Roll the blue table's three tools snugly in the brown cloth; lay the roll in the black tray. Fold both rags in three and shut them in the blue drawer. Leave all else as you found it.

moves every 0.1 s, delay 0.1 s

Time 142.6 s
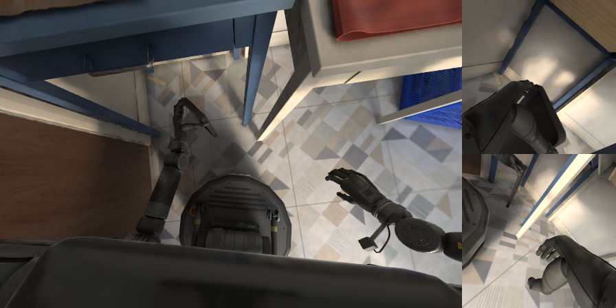C585 R587644230500600500450500586050t515514624i521579625m504579625r487579622l473582610e636527210 L455656306567526570573500431096t515526616i521383617m504384620r488385617l471390598e430612186 E505555

R500499494 L479503511502493499500
R500499494 L479503511502493499500
R500499495 L479503511502493499500
R500499495 L480503511501492499500
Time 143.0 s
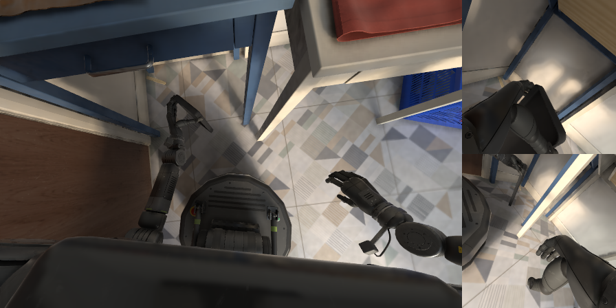C585 R587644228500600500450500587050t515514624i521579625m504579625r487579622l473582610e636527210 L447658311560523577578501438096t515526616i521383617m504384620r488385617l471390598e431614190 E505555

R501499494 L481503511502492499500
R501499494 L480502511502493499500
R500499494 L480503511502493499500
R500499495 L480503511502493499500
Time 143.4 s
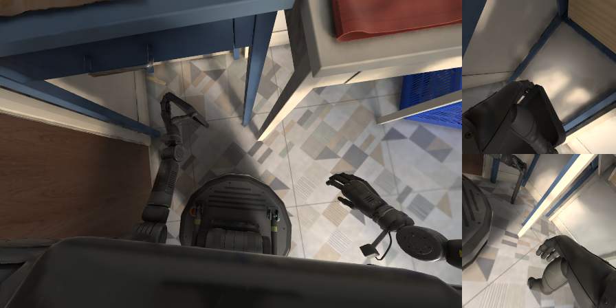C585 R587644226500600500450500586050t515514624i521579625m504579625r487579622l473582610e636527210 L439659315553520583584502446096t515526616i521383617m504384620r488385617l471390598e433616194 E505555

R500499495 L481503511502493499500
R500499495 L480503511502493499500
R500499494 L480503512502493499500
R500499494 L480503512502492499500
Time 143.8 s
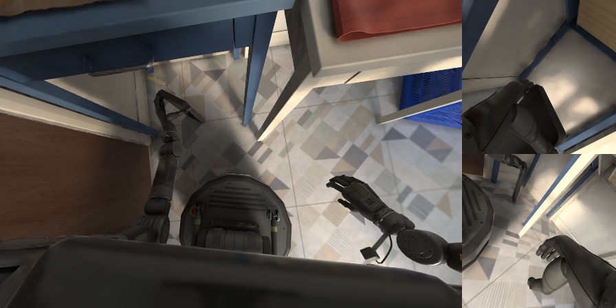C585 R588644225500600500450500586050t515514624i521579625m504579625r487579622l473582610e636527210 L431661320545517588589502454096t515526616i521383617m504384620r488385617l471390598e435617199 E505555

R500499495 L480503512502493499500
R500499495 L480503511502493499500
R500499495 L480503511502493499500
R500499494 L480503511502492499500
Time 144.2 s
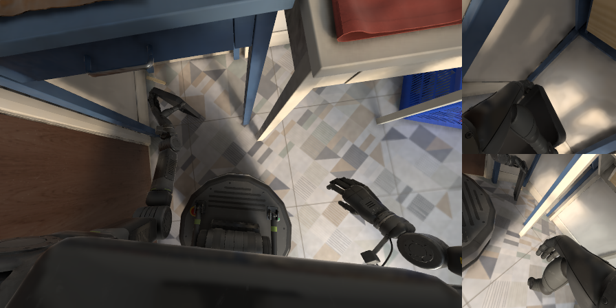C585 R588644223500600500450500587050t515514624i521579625m504579625r487579622l473582610e636527210 L423662325536514592593502463096t515526616i521383617m504384620r488385617l471390598e436618205 E505555

R501499494 L480503511502493499500
R501499494 L480502511502493499500
R500499495 L480502512502493499500
R500499495 L481503512502493499500
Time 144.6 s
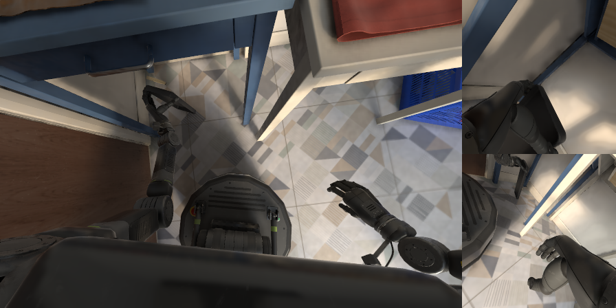C585 R588644220500600500450500587050t515514624i521579625m504579625r487579622l473582610e636527210 L415663330527512596596502472096t515526616i521383617m504384620r488385617l471390598e437619213 E505555

R500499495 L481503512502493499500
R501498494 L480503511502493499500
R500498495 L480502511502493499500
R500499495 L480502512502493499500
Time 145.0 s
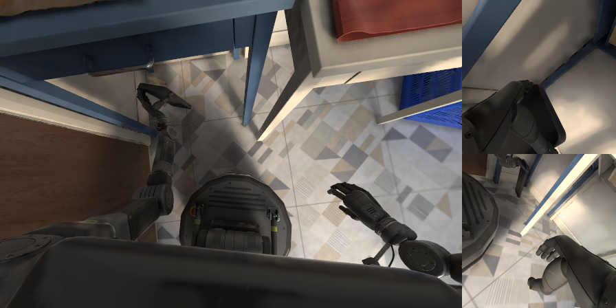C585 R588644218500600500450500587050t515514624i521579625m504579625r487579622l473582610e636527209 L407665334518509598598501481096t515526616i521383617m504384620r488385617l471390598e436619221 E505555

R500499495 L482502512501493498500
L488502507501495499500
hold
hold
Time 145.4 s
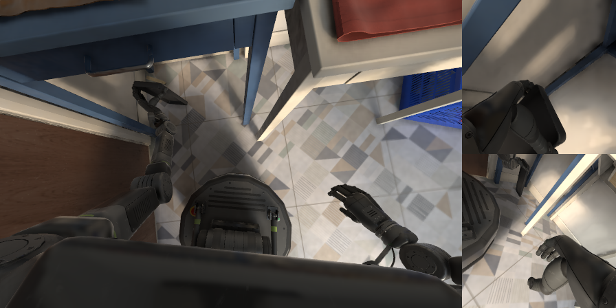C585 R589644217500600500450500587050t515514624i521579625m504579625r487579622l473582610e636527209 L401666338511507599599500489096t515526616i521383617m504384620r488385617l471390598e436617230 E505555

L500498500
hold
hold
R500499499 L500498500
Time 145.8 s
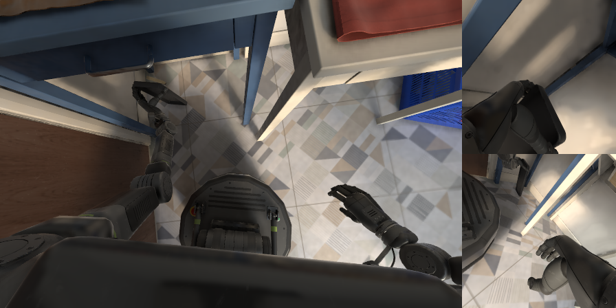C585 R589644217500600500450500587050t515514624i521579625m504579625r487579622l473582610e636527209 L401666338511507599599500489096t515526616i521383617m504384620r488385617l471390598e436617230 E505555

R500499498
L500498499
L500498499
hold
hold
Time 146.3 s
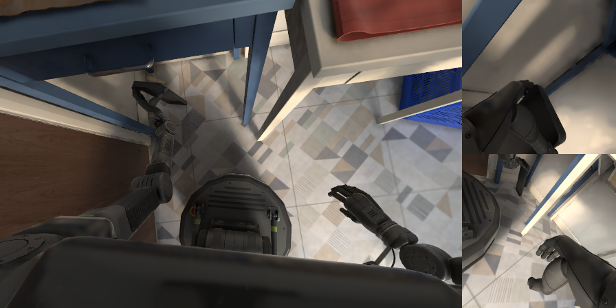C585 R589644217500600500450500587050t515514624i521579625m504579625r487579622l473582610e636527209 L401666338511507599599500489096t515526616i521383617m504384620r488385617l471390598e436618230 E505555

hold
hold
L500501499
L500502499
L499503500
